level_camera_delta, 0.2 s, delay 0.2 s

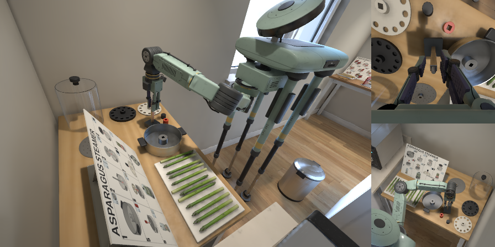R -114 448 740, 0 100 0, 80 0 -61, 30. Base. Camera 1423, 7 59 81, 99 -12 0

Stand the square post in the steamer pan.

R500501500500500500478 B500500500
